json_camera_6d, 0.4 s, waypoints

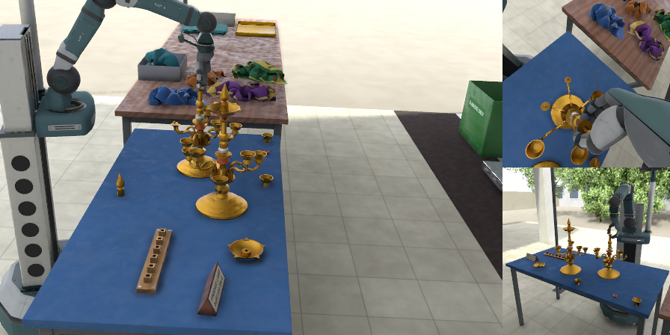R -190 -289 2038, -9 97 -21, 3 21 98, 24, tips 16 28 123, 21 66 125, 4 69 124. Base. Camera 931, 4 -91 -42
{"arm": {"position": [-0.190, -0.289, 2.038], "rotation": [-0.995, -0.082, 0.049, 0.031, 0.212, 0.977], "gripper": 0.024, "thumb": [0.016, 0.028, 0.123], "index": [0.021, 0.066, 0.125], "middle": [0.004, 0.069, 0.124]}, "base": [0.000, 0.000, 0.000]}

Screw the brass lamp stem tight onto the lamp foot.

{"arm": {"position": [-0.188, -0.287, 2.039], "rotation": [-0.551, -0.376, 0.745, 0.638, 0.386, 0.666], "gripper": 0.009, "thumb": [0.016, 0.035, 0.122], "index": [0.020, 0.060, 0.123], "middle": [0.004, 0.064, 0.123]}, "base": [0.000, 0.000, 0.000]}
